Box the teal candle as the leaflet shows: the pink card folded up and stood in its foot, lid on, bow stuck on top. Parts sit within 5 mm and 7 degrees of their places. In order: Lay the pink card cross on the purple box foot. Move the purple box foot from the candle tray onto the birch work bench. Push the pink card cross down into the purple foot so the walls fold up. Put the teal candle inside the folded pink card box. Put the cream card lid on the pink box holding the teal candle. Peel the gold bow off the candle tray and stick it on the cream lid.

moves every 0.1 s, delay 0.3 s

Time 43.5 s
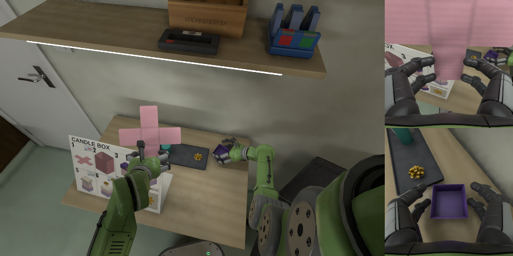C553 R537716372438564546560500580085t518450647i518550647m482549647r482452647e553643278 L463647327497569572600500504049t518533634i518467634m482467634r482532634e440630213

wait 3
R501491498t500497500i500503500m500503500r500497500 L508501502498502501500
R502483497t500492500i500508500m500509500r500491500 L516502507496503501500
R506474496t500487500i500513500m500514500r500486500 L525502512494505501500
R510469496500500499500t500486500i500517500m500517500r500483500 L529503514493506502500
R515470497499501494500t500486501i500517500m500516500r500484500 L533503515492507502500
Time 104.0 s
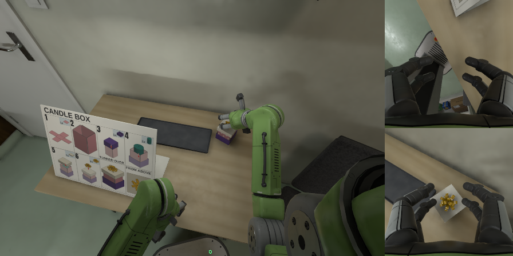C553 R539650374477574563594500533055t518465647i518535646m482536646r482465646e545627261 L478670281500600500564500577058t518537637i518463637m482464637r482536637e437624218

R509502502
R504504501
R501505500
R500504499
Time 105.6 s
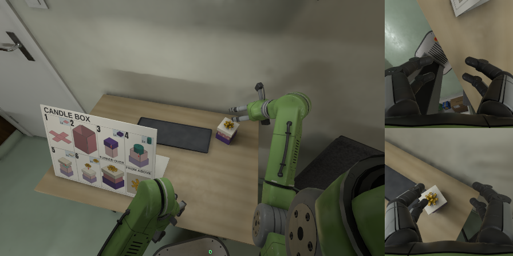C553 R552640375477574563594500534092t518445647i518553647m482553647r482446647e548624267 L478670281500600500564500577058t518537637i518463637m482464637r482536637e437624218

R510492497
R505496498
hold
hold
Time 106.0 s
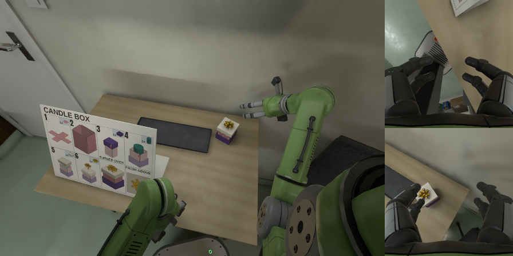C553 R563632372477574563594500534109t518438647i518562647m482562647r482438647e551620269 L478669281500600500564500577058t518537637i518463637m482464637r482536637e437624218

hold
hold
hold
hold
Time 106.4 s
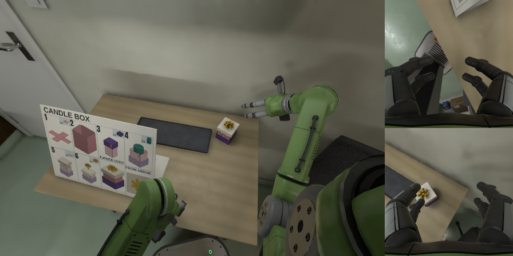C553 R564631372477574563594500534109t518437647i518562647m482562647r482438647e551620270 L478669281500600500564500577058t518537637i518463637m482464637r482536637e437624218

hold
R500499499
hold
hold
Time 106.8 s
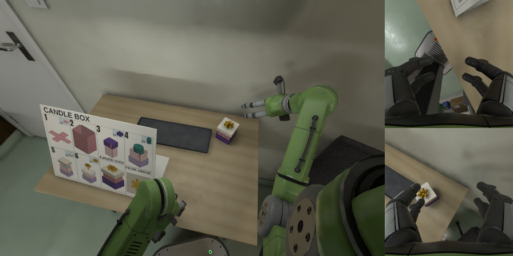C553 R564631372477574563594500534109t518437647i518562647m482562647r482438647e551620270 L478669281500600500564500577058t518537637i518463637m482464637r482536637e437624218

hold
hold
hold
hold
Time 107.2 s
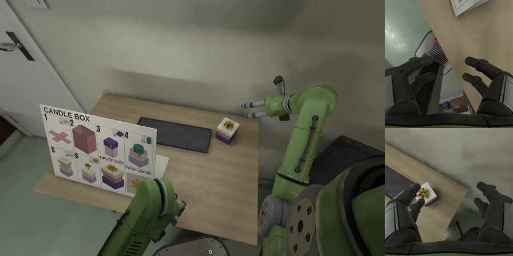C553 R564631372477574563594500533109t518437647i518562647m482562647r482438647e551620270 L478669281500600500564500577058t518537637i518463637m482464637r482536637e437624218

done
